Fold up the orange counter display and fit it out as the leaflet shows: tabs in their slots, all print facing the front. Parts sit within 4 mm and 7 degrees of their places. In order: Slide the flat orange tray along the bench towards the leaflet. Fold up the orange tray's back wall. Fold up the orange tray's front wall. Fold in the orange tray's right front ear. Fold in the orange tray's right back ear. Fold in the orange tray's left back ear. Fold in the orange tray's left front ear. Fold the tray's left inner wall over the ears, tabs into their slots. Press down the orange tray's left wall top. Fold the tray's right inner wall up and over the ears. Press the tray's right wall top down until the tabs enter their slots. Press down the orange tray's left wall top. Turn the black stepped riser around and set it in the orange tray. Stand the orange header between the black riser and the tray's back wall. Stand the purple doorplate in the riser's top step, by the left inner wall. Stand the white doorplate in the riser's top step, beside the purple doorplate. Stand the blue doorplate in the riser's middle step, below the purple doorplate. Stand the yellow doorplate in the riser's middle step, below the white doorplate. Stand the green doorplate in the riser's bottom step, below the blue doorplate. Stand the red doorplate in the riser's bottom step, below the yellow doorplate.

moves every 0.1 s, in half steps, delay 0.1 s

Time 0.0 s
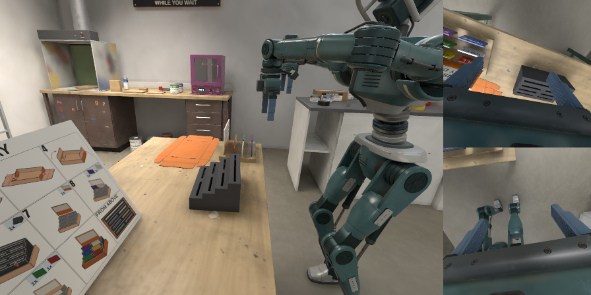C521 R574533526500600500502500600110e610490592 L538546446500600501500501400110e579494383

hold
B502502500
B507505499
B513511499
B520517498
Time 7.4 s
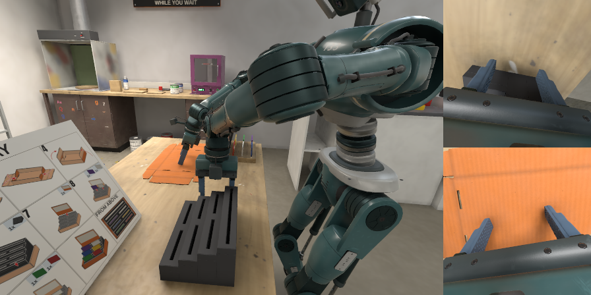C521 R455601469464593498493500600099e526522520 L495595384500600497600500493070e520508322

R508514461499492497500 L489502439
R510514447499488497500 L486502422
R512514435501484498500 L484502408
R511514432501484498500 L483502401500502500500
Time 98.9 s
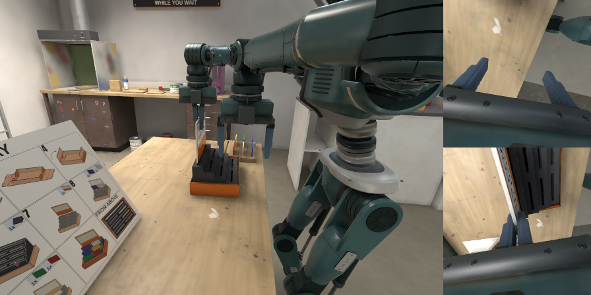C521 R480553423500600498600500493005e514495492 L511553372500600500600500494094e539494303

R499514497
R499510497500500500500
hold
hold
R500516500
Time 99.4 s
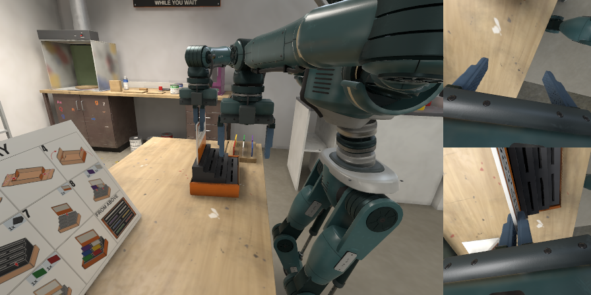C521 R480554422500600499600500493005e514495491 L511553372500600500600500494094e539494303

R500520500
R500530500
R500540500
R500542500
hold
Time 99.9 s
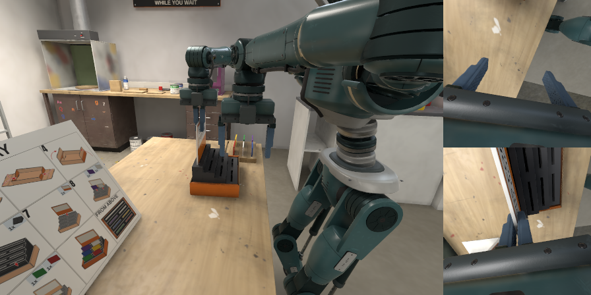C521 R480555422499600499600501493005e514496491 L511553372500600500600500494094e539494303

hold
hold
R502518501
R502508501
R499500502
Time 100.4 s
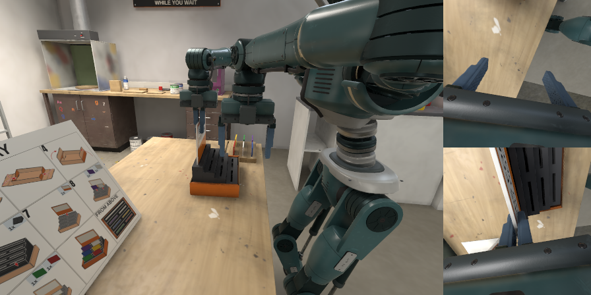C521 R480555422499600499600501493005e514496491 L511553372500600500600500494094e539494303

R499492502
hold
R501494498
hold
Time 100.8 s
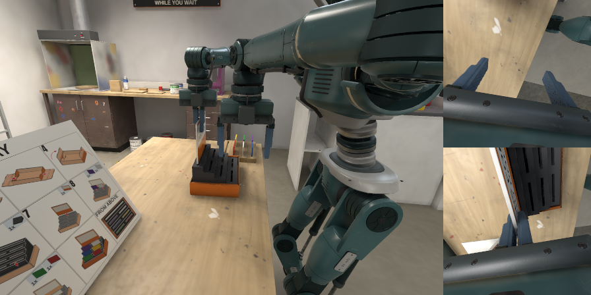C521 R480554422500600500600500493005e514496491 L511553372500600500600500494094e539494303

hold
R503502499502502501500
R505502498504502502500
R504502497
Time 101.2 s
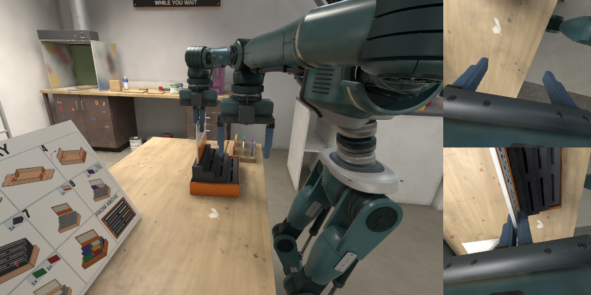C521 R481555422499600501600501492005e514496490 L511553372500600500600500494094e539494303

hold
hold
hold
R500504500
R500506500
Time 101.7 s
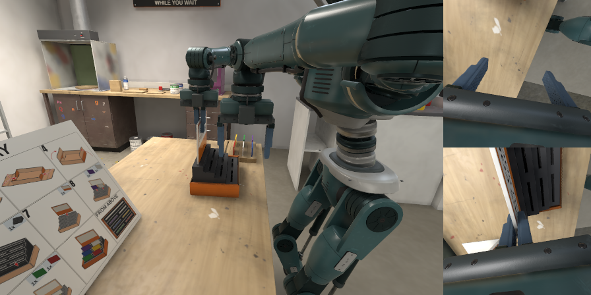C521 R481555422499600501600501492005e514496490 L511553372500600500600500494094e539494303

R500506500
R501504498
R500508500498500499500
R501510503496500500500
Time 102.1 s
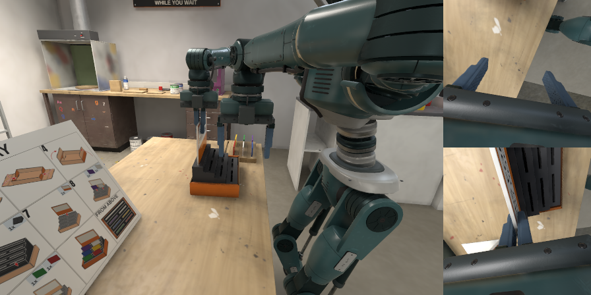C521 R481556421499600501600501492005e514496490 L511553372500600500600500494094e539494303

R501508503
hold
R500504500
hold
hold
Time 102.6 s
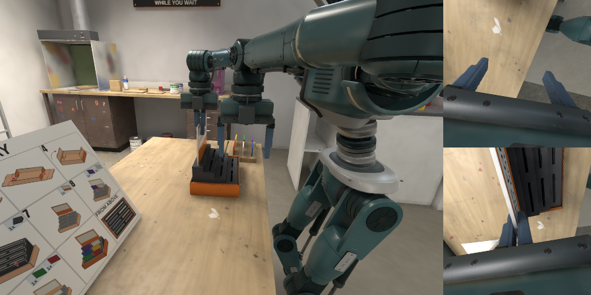C521 R481557422499600500600501492005e514497491 L511553372500600500600500494094e539494303

R500506500
R500512500
R500518500
R502522501
R502518501
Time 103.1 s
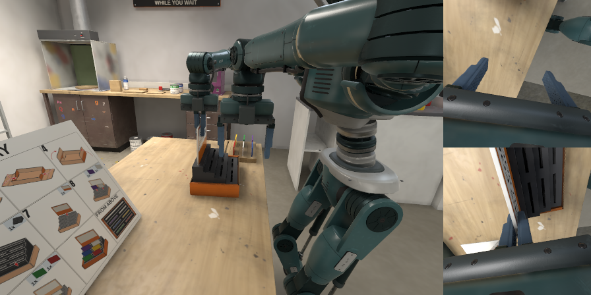C521 R481559422499600500600501492005e514498491 L511553372500600500600500494094e539494303

hold
R500514500
hold
R500514500501500498525
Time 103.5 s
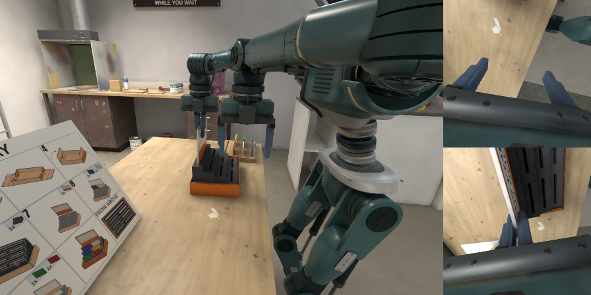C521 R481559422499600499600501492005e514498491 L511553372500600500600500494094e539494303

hold
hold
hold
hold
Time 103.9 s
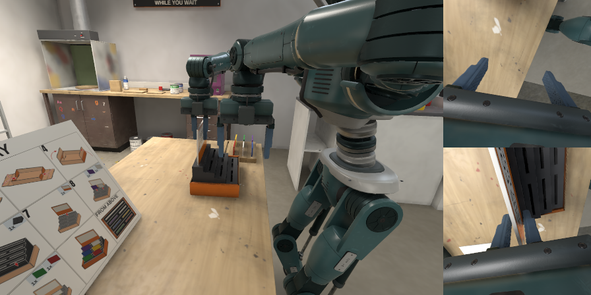C521 R481561422499600499600501492030e514499491 L511553372500600500600500494094e539494303

hold
R500498500
R500482500
R500464500
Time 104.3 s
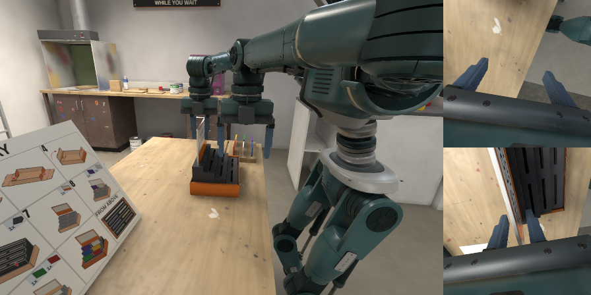C521 R481559422499600499600501492030e514498491 L511553372500600500600500494094e539494303

R500444500
R502434505
R517436530
R530448557e518466560
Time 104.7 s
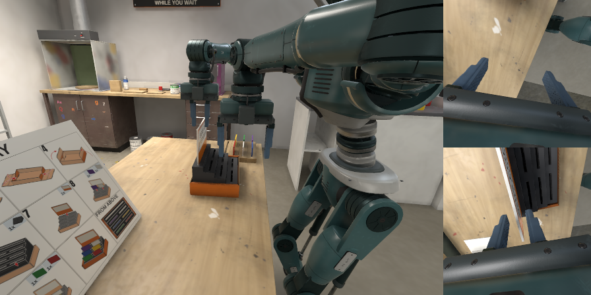C521 R482547424499600499600501492030e515492494 L511553371500600500600500494094e539494303

R534460563e521472566
R527470551
R516484528
R505494509
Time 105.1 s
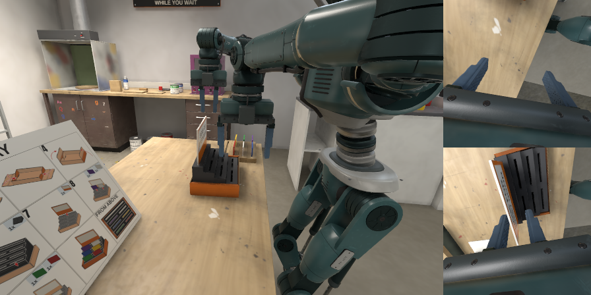C521 R488540435499600499600501492030e519488505 L511553372500600500600500494094e539494303

hold
hold
B496502498
B486508493
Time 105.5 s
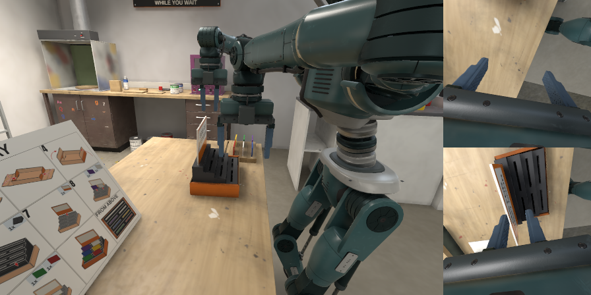C521 R488540435499600499600500492030e519488505 L511553372500600500600500494094e540494303

B473517487
B461525482
B455529479
B456528479
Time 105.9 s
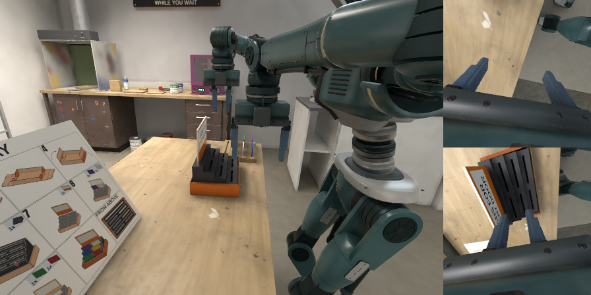C521 R505540429499600499599501486030e537488499 L525553365500600500599500488094e548494296

B464523483
B476515489
B491506495
R496502503
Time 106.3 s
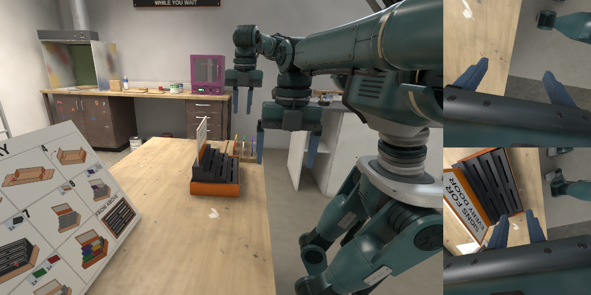C521 R514540425499600500599501484030e551488493 L532553360500600500599500485094e554494290

hold
hold
hold
hold
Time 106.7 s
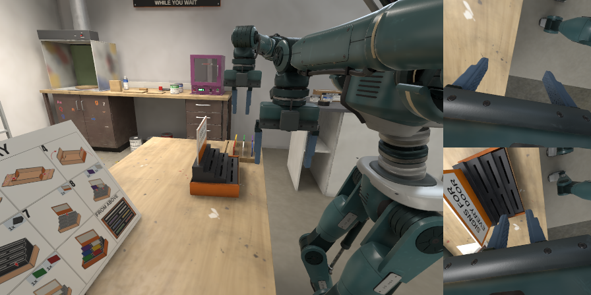C521 R513540426499600499599501484030e550488494 L531553361500600500599500485094e553494290

hold
hold
hold
R507512521497512501540
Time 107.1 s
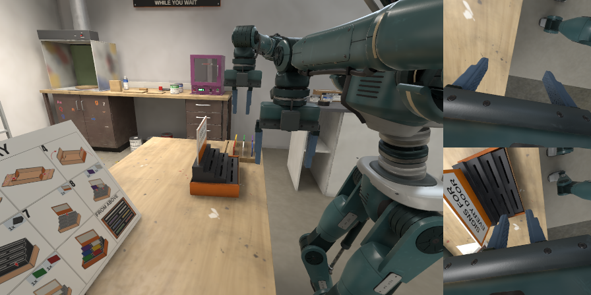C521 R513540426499600499599501484030e550488493 L531553361500600500599500485094e553494290

R515526547495526502540
R523544580491544505540
R528554598488554506540
R533560607488560506540
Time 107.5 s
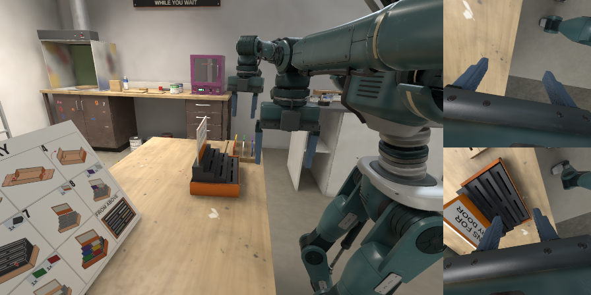C521 R517548441495600494590502457062e559493510 L531553361500600500599500485094e554494290

R533560607488560506532
R532560609488560506500
R531560611489560508500
R529558610493560510500e608528566
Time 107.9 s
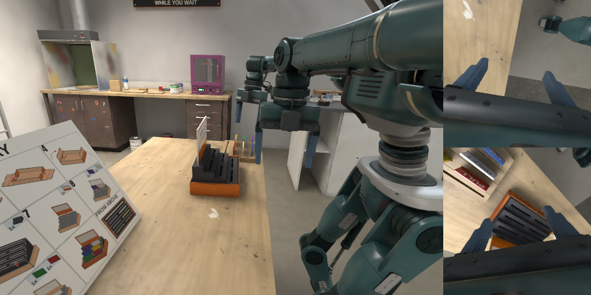C521 R525563467485598489558500419094e580501529 L531553361500600500599500485094e554494290

R529558610495560511500e608520552
R528558611495560511500
R530560612496562513500
R529558614498562514500
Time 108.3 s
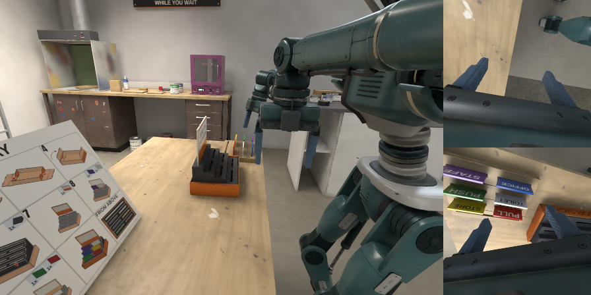C521 R530573488474596494523500403094e603505538 L531553361500600500599500485094e554494290

R529556610498558513500
R524546589500546509500
R516532563501532507500
R507516532500516504500
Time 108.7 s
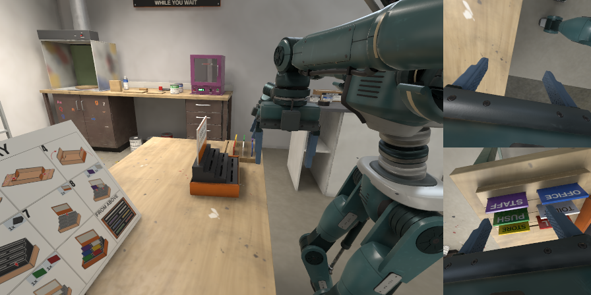C521 R535583507466594504489500401094e617507540 L531553361500600500599500485094e554494290

R504504511500506500500
R500500500
hold
hold
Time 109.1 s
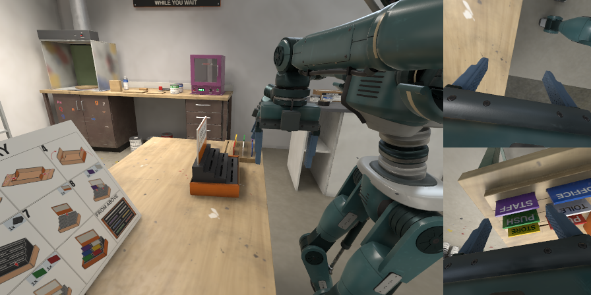C521 R536584508466594504486500401094e618507540 L531553361500600500599500485094e554494290

hold
R498518499
R498536499
R498542499
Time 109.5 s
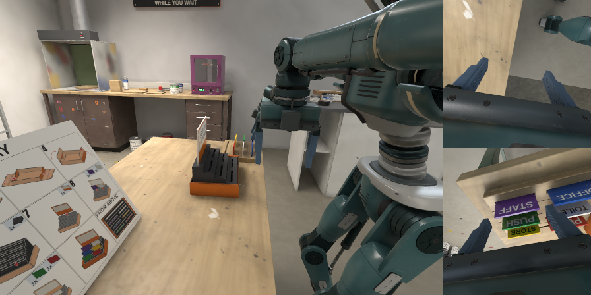C521 R535588508466594504486500401094e616508540 L531553361500600500599500485094e554494290

R500536500500498500478
R500522500
hold
hold
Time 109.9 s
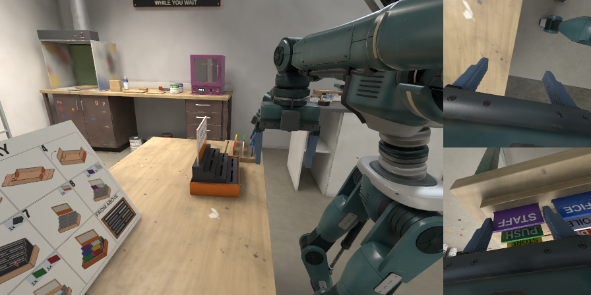C521 R535593508466594504487500401079e614509540 L531553361500600500599500485094e553494290

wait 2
R500498500
R500488500500500500490
R500474500
R496454498
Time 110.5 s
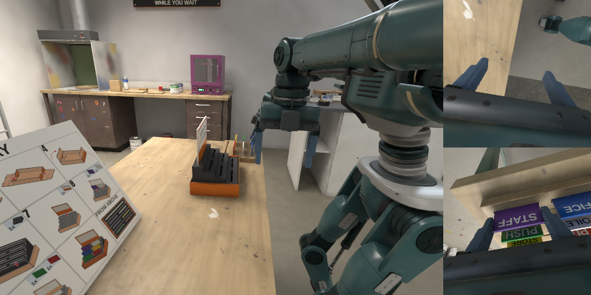C521 R535591508466594504487500401079e615508540 L531553361500600500599500485094e554494290

R491436496
R478426481
R465426461500498500500
R453448431e426490493
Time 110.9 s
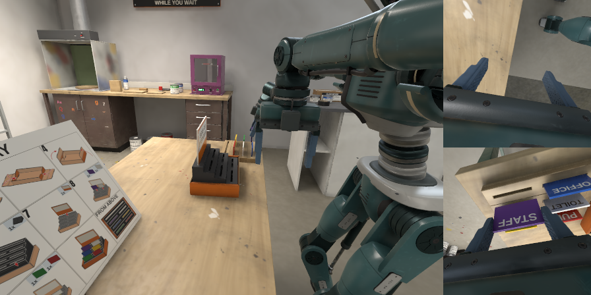C521 R532577506466594504487500401079e614507540 L531553361500600500599500485094e554494290

R446472405500498500500e396488485
R445486393
R446488392500498500500
R446486392
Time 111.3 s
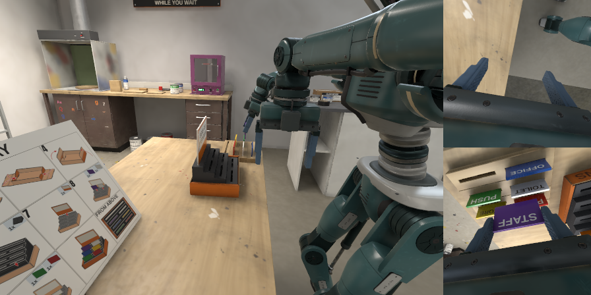C521 R521571486466594504489500401079e591505534 L531553361500600500599500485094e553494290

R444486391500498500500
R444488391500496500500
R444486391e402492428
R446486392499498502500
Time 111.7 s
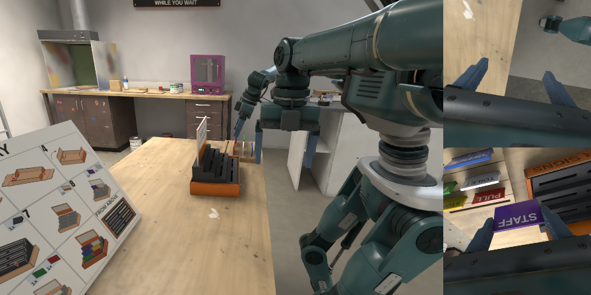C521 R508568460467594503491500400079e568505521 L531553361500600500599500485094e553494290

R446486392499498502500
R446488392
R444486391500498500500
R449492389
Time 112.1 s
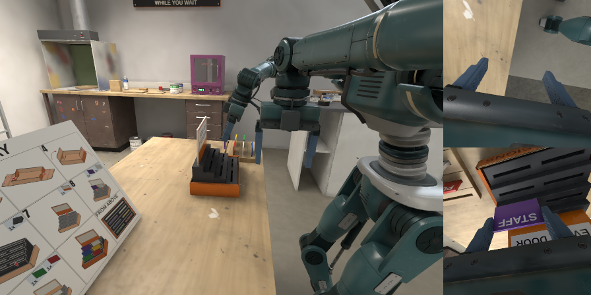C521 R498566439466594503491500400079e552505501 L531553361500600500599500485094e553494290

R456500394499496502500
R470516423
R482530458
R494536486
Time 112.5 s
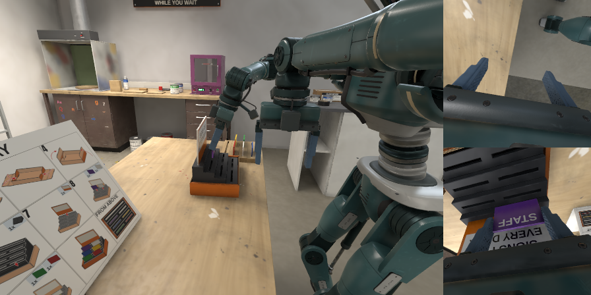C521 R490567420466594502493500400079e545507485 L531553361500600500599500485094e553494290

R499530497e496508489
R500516500
hold
hold
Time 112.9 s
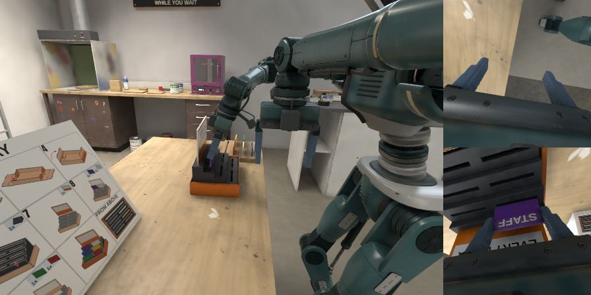C521 R490572419466594502493499400079e545508484 L531553361500600500599500485094e553494290

R500500500
R498500499503500499500
R495502497507500499500
R492506498510502498500
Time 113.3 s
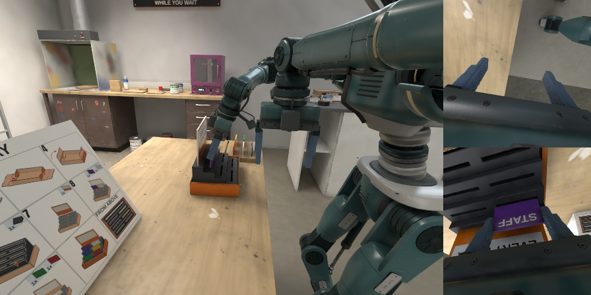C521 R490572419466594504493502400079e544508483 L531553361500600500599500485094e553494290

R494508499507502499500
R498508499
R500506500
R501504498
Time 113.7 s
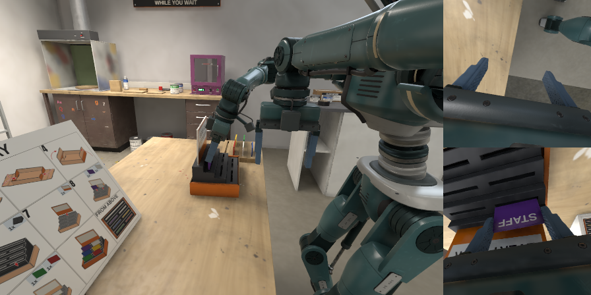C521 R489574419467594507492505400079e544509480 L531553361500600500599500485094e553494290

R502504496
R500504496
R500510500496500500500
R501516503493500501500
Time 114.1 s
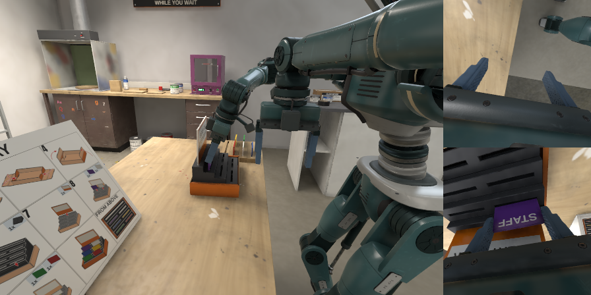C521 R489574418466594505493503400079e544509480 L531553361500600500599500485094e553494290

R502516505494500499500
R501516503
R501514503504500497500
hold
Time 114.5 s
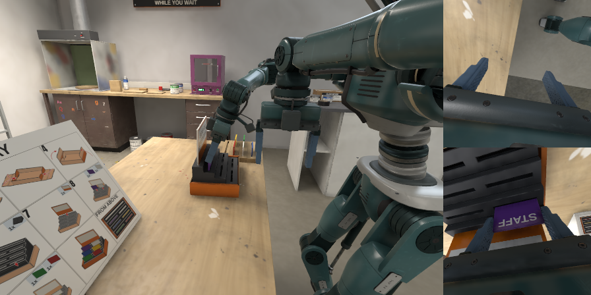C521 R489575418465594502493499400079e545510483 L531553361500600500599500485094e553494290

R501512503
R501504503
R501496503
R501494503
R500494500
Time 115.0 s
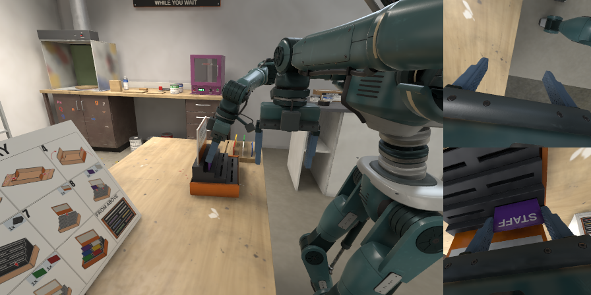C521 R489574419466594503493501400079e544509482 L531553361500600500599500485094e553494290

hold
hold
hold
R500506500
R500510500497500501500
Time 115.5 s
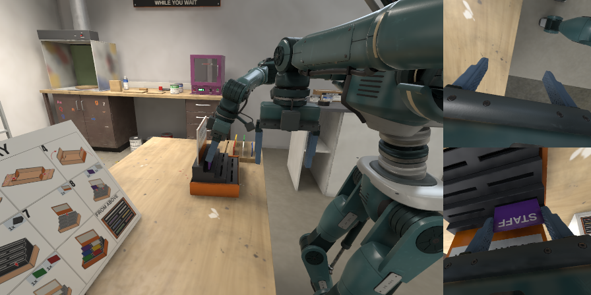C521 R489574418466594503493501400079e544509482 L531553361500600500599500485094e553494290

R500512500
R502512501
hold
hold
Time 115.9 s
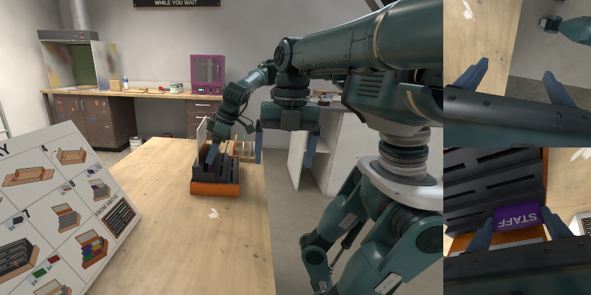C521 R489576419466594502493500400079e545511483 L531553361500600500599500485094e553494290

hold
R500508500
R500514500
R500520500
R500522500
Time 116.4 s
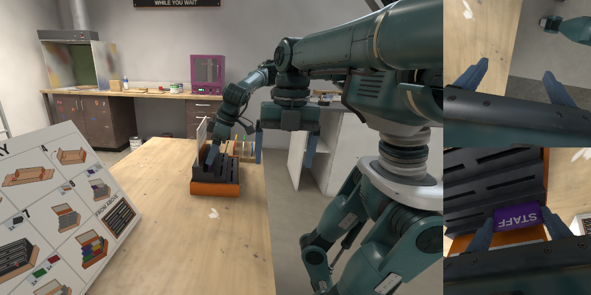C521 R489578419465594502493500400079e545511483 L531553361500600500599500485094e553494290

R500518500
hold
hold
R500514500501500498514
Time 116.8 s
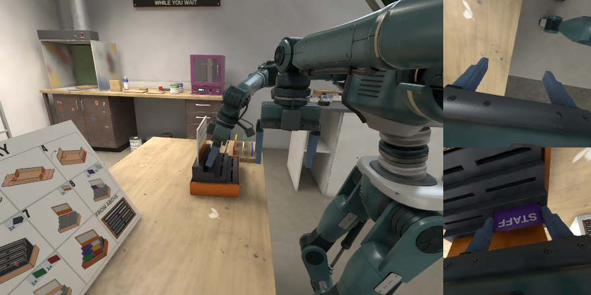C521 R489578419465594502493499400079e545512483 L531553361500600500599500485094e553494290

hold
hold
hold
R500494500
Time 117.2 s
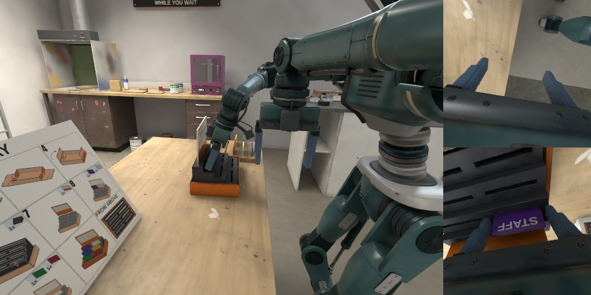C521 R489580419466594502493500400093e545513482 L531553361500600500599500485094e553494290

R500480500
R500466500
R500458500
R503456504
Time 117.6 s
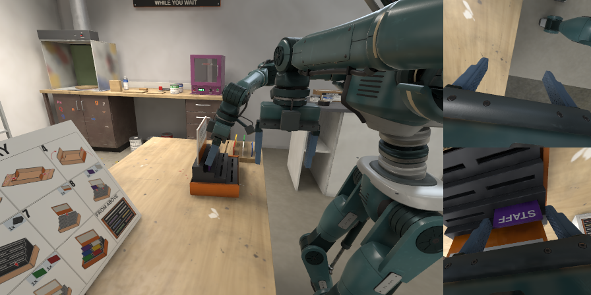C521 R489574419466594502493500400093e545510483 L531553361500600500599500485094e553494290

R512452521
R522452546
R535466575500502500500
R548490594
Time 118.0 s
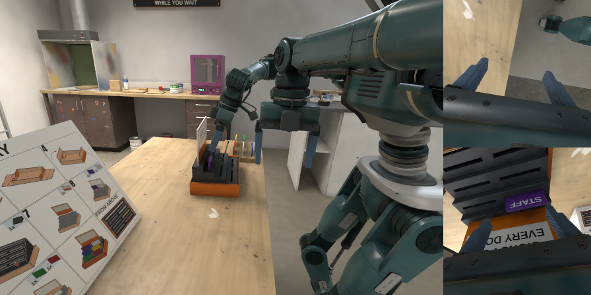C521 R493565427466594502492500400093e548505493 L531553361500600500599500485094e554494290

R555514602500504500500
R557528603e558504590
R557536603501502498500e566504588
R557536603501502498500
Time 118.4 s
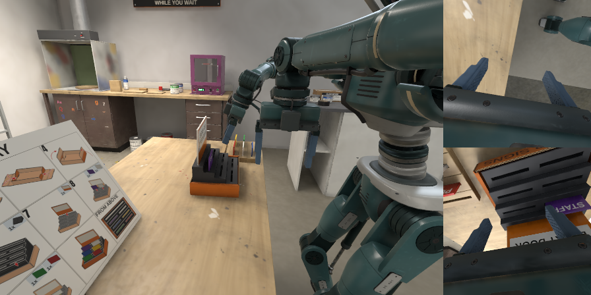C521 R505569449466594503490500400093e561505513 L531553361500600500599500485094e554494290

R557536603500504500500
R555536602500504500500
R553538601
R549538597501502498500
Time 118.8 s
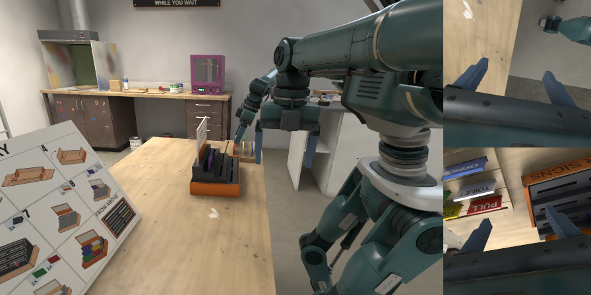C521 R516577471466594504488500401093e579508529 L531553361500600500599500485094e554494290

R538534578500504500500e571498537
R525526554e548498521
R511512528
hold
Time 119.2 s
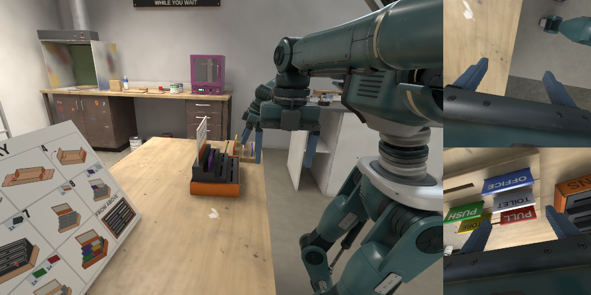C521 R522583484466594504487500401093e591509534 L531553361500600500599500485094e554494290

R499500502
hold
R500502500
R499510497
R499522497
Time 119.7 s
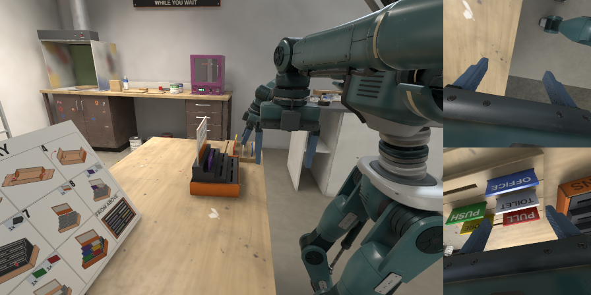C521 R522583484466594504487500401093e591509534 L531553361500600500599500485094e553494290

R499534497
R500540500
R500534500
R500524500500500500479
